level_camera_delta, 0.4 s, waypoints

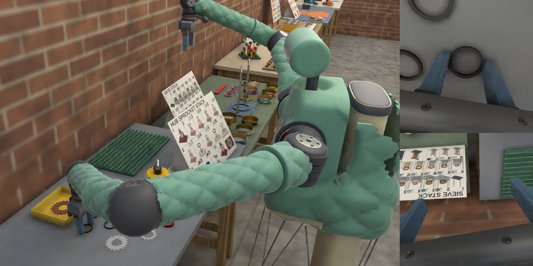R -38 477 1935, 0 100 0, -20 0 -98, 110. L -354 905 1094, 0 100 0, -36 0 -93, 44. Base. Camera 1738, 2 44 90, 100 -4 0

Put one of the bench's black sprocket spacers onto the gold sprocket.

R500500500500500500500 L574402566500500500491 B500500500
